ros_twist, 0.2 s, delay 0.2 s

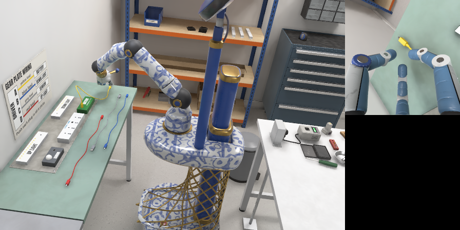R 543 -381 924, -1 -68 -74, 1 74 -68, 25, tips 0 -21 146, 18 10 146, -17 10 147. Base. Camera 44 1389 1895, 3 -84 -55, -99 -9 9

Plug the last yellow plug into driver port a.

twist: {linear: {x: -0.002, y: -0.082, z: -0.054}, angular: {x: 0.01, y: 0.00, z: 0.03}}
gripper: {position: 0.024}
thumb: {thumb_x: 0.000, thumb_y: 0.000, thumb_z: 0.000}
index: {index_x: 0.000, index_y: 0.000, index_z: 0.000}
middle: {middle_x: 0.000, middle_y: 0.000, middle_z: 0.000}
cmd_vel: {linear: {x: 0.000, y: 0.000}, angular: {z: 0.00}}
